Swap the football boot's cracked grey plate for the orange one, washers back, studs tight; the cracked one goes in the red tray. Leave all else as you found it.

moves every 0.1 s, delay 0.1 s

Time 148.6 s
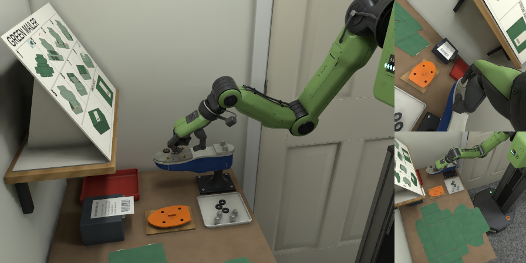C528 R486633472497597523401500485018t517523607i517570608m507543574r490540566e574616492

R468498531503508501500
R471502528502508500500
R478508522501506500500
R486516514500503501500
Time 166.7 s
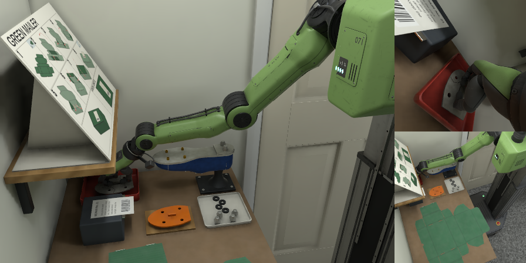C528 R428672481491595531404500474010t517528606i518563608m507545566r490542559e525603479

R500506500
hold
hold
Rt500501499i500497499
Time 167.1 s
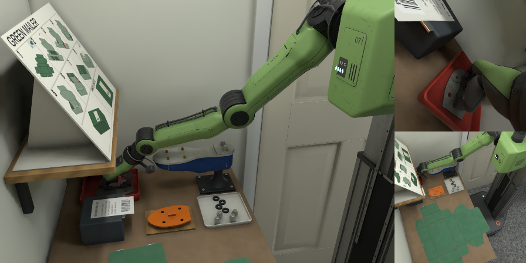C528 R428675481491595531404500473010t517528606i518563608m507545566r490542559e523602478

Rt500501500i500499500
Rt500499500i500501500
Rt500497500i500502500
Rt500496500i500504500
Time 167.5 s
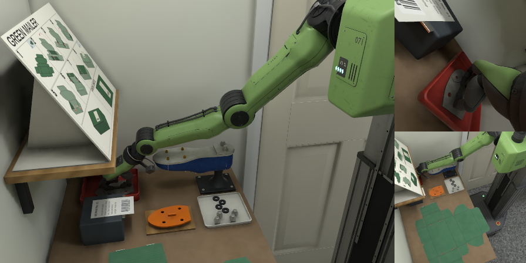C528 R428675481491595531404500473011t517528607i518564608m507545566r490542559e523602478

Rt499496500i499506500m500499502r500499502
Rm500499505r500499504
Rt500499500m500500505r500499505
Rm500500505r500499504
